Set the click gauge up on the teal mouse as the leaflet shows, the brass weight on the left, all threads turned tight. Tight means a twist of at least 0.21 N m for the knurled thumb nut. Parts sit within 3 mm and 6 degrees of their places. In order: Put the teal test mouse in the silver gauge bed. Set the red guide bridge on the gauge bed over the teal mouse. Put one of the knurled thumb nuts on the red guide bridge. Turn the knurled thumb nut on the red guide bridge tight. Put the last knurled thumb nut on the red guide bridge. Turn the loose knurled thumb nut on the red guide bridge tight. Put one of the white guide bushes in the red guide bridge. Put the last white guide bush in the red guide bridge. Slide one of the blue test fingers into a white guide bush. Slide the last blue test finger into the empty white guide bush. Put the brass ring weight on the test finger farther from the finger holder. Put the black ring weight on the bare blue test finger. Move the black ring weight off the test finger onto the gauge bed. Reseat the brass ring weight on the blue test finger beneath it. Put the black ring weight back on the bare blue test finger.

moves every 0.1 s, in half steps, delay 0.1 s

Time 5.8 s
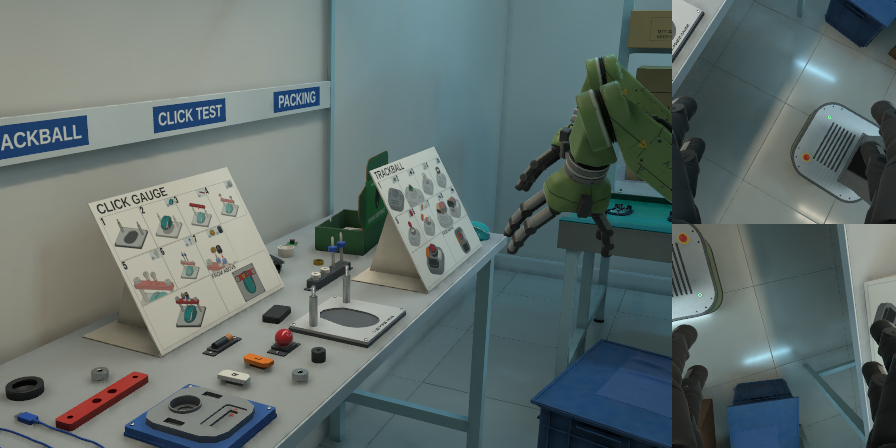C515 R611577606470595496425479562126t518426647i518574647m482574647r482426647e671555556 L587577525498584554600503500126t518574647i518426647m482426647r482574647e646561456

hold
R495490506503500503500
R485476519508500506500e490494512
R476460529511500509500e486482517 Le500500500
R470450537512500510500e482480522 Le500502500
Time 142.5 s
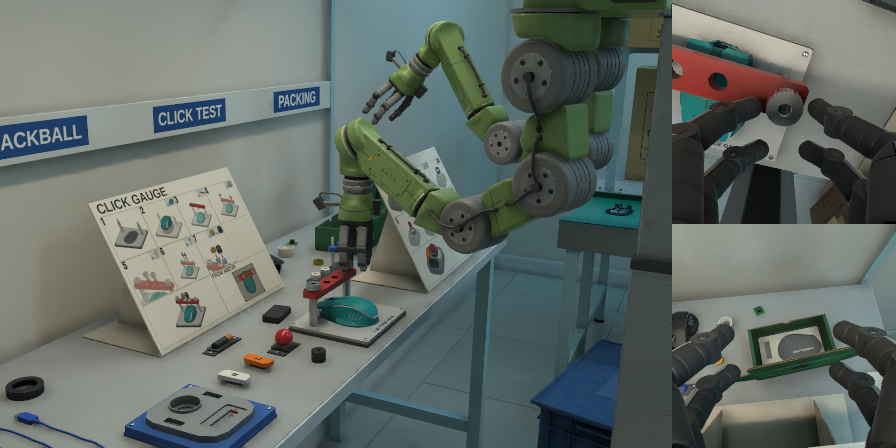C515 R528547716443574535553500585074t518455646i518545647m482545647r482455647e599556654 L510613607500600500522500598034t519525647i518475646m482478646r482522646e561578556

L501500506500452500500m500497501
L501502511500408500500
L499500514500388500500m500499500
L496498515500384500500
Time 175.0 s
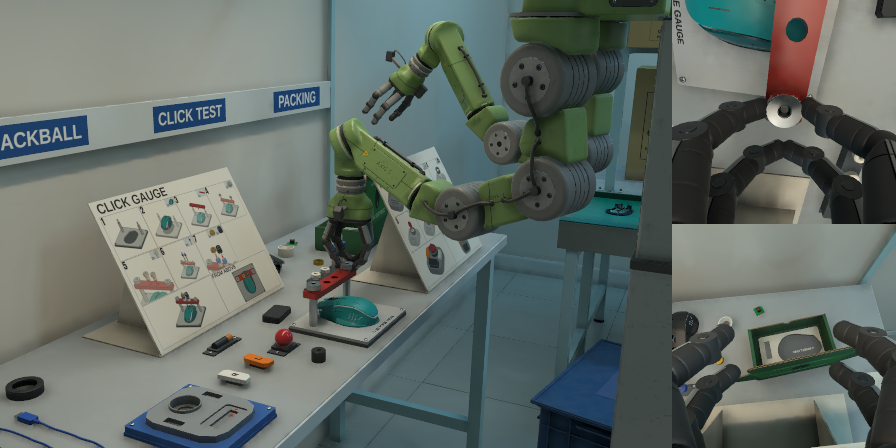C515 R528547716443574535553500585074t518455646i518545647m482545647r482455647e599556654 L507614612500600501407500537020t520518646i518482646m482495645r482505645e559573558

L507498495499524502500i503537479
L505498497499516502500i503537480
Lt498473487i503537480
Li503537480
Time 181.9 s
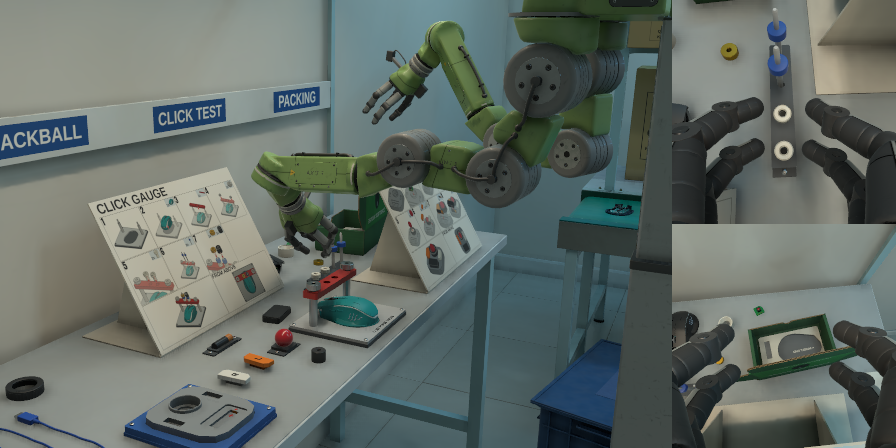C515 R528547716443574535553500585074t518455646i518545647m482545647r482455647e599557654 L490615642532575558587500451031t519523647i518477647m482476646r482523646e534552565

hold
hold
hold
hold
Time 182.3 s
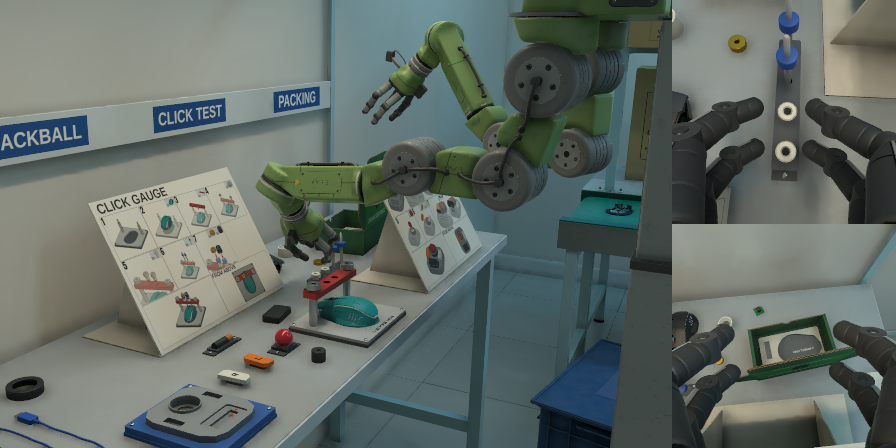C515 R528547716443574535553500585074t518455646i518545647m482545647r482455647e599557654 L489618642529574560590500456031t519523647i518477647m482476646r482523646e535554564

hold
hold
L503498497
hold
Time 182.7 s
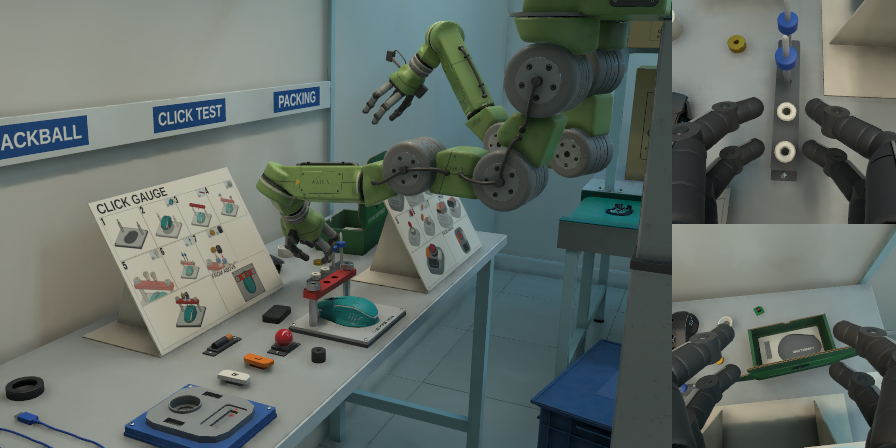C515 R528547716443574535553500585074t518455646i518545647m482545647r482455647e599557654 L489618642529574560590501456031t519523647i518477647m482476646r482523646e535554564

hold
hold
L504510498501500498500
L505524497
L504532495
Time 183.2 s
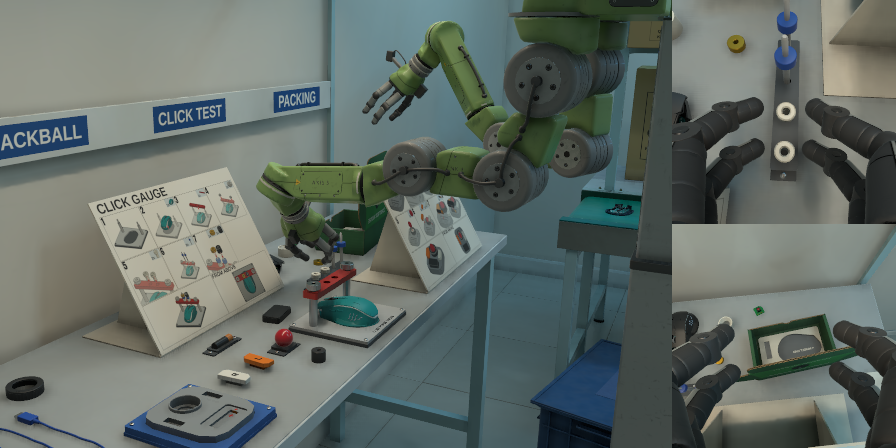C515 R528547716443574535553500585074t518455646i518545647m482545647r482455647e599557654 L490619642530574560590500456031t519523647i518477647m482476646r482523646e535555564

L503532497
L503526497
L501518498
L501508498
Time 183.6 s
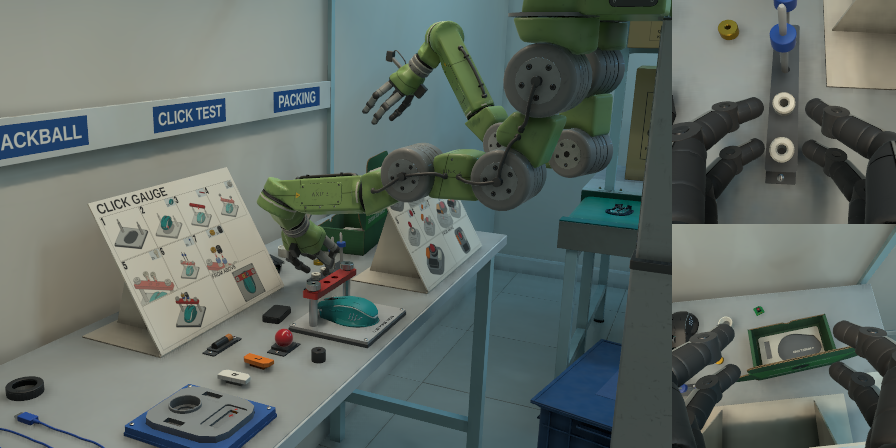C515 R528547716443574535553500585074t518455646i518545647m482545647r482455647e599557654 L490626642530574561590500456031t519523647i518477647m482476646r482523646e534557564

hold
hold
Lt500497500i500503500m500502500r500498500
Lt500495500i500505500m500505500r500496500
Lt500494500i500505500
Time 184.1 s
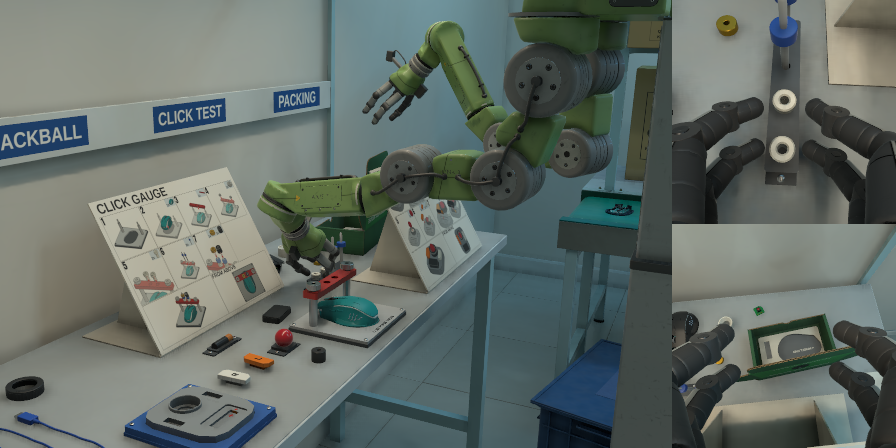C515 R528547716443574535553500585074t518455646i518545647m482545647r482455647e599557654 L490626642530574561590500456030t519523647i518477647m482477646r482523646e534558564

Lt500495500i500505500m500505500r500496500
Li500504500m500504500r500496500
Lt500498499i500503499m500503499r500498499
Lt500494498i500508497m500508497r500493498
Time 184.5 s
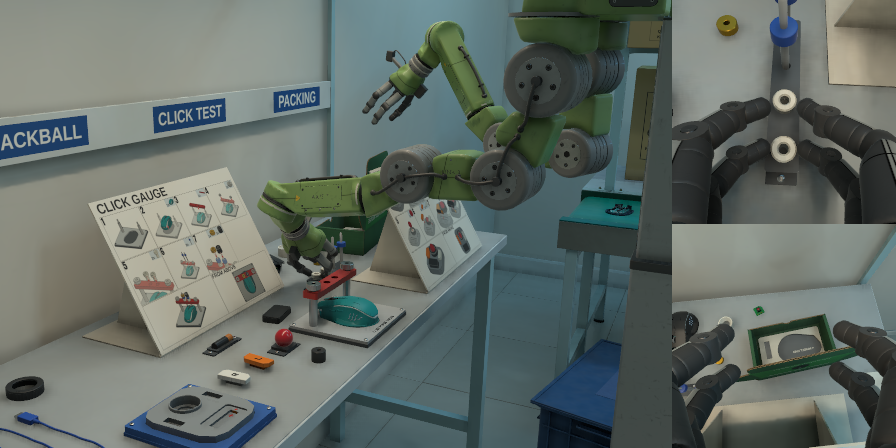C515 R528547716443574535553500585074t518455646i518545647m482545647r482455647e599557654 L490626642530574561590500456018t519516647i518483647m482482647r482519646e534558564

Lt499500500i500501500m500502500r500497500
Lt500501501i500499501m500502501r500497501
hold
Lm500503500r500497500
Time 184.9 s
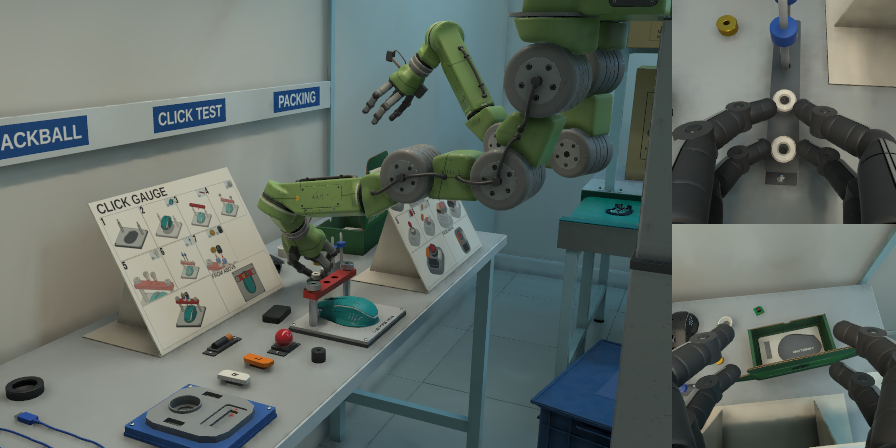C515 R528547716443574535553500585074t518455646i518545647m482545647r482455647e599557654 L490626642530574561590500456013t518515646i518486646m482482647r482518647e534558564

L503496497r500496500e496488502
L503478497m500504499r500496499e500490500
L501454496
L505436475
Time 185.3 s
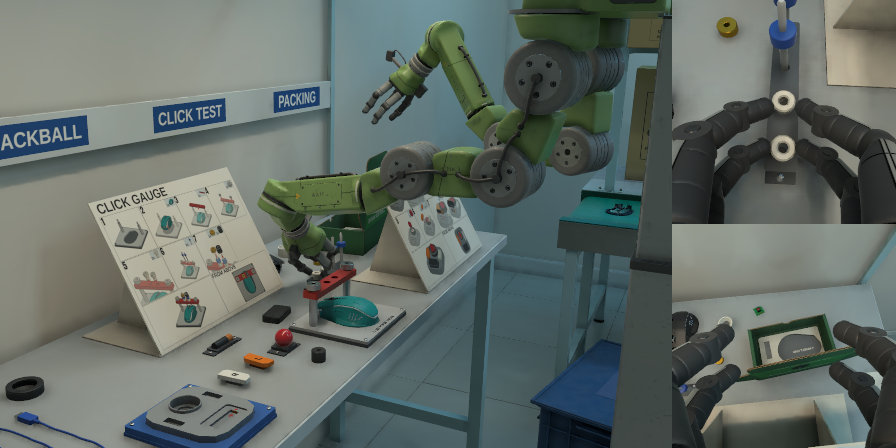C515 R528547716443574535553500585074t518455646i518545647m482545647r482455647e599556654 L490625642530574561590500456015t519516647i518484647m482482648r482517648e535556564

L508424452m500505498
L514436426r500496498
L515450406m500506498
L517458397500502497500r500495498
